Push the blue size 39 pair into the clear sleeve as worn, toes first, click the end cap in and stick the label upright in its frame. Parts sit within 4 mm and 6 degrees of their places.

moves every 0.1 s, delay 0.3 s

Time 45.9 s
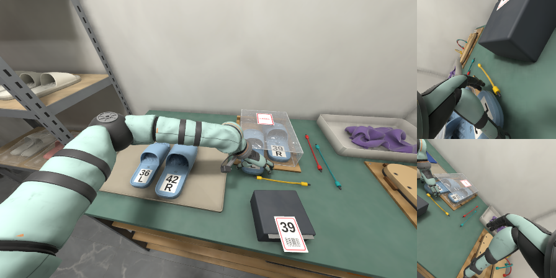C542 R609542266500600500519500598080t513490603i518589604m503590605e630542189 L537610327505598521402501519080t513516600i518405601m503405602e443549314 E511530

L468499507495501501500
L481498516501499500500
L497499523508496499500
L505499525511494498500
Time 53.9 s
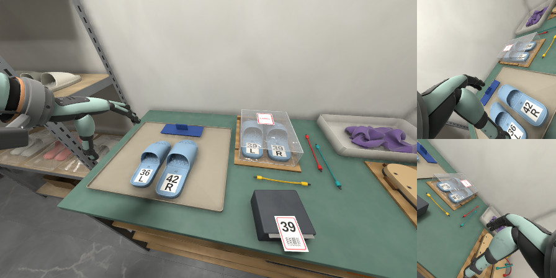C542 R610542266500600500519500598080t513490603i518589604m503590605e631542190 L450548308506599512457514411080t513516600i518405601m503405602e373527251 E511530

B500516500
B500525500
B500533500
B500540501
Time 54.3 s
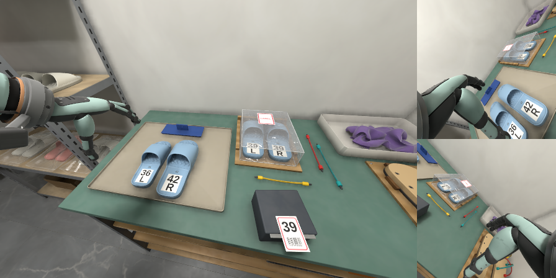C542 R609543266499600500519500598080t513490603i518589604m503590605e630542190 L450548308505599512457514411080t513516600i518405601m503405602e372527251 E511530

B500547501
B500553500
B499558500
B499562501
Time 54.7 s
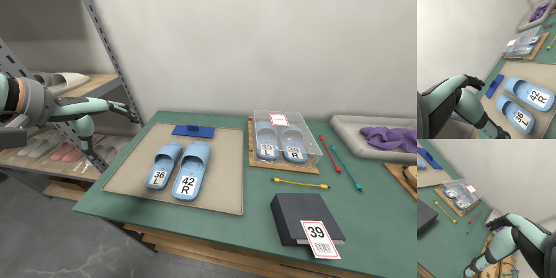C542 R609542266500600500519500598080t513490603i518589604m503590605e633542190 L450548308506599512457514411080t513516600i518405601m503405602e374528250 E511530

B500566501
B500568501
B500569501
B500569501
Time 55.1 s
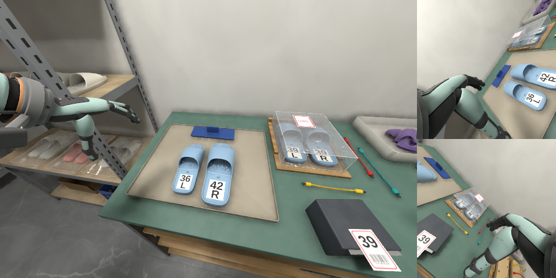C542 R609542266500600500519500598080t513490603i518589604m503590605e634542189 L450548308506599512457514411080t513516600i518405601m503405602e376527250 E511530

B500568501
B500566501
B500563500
B499558500
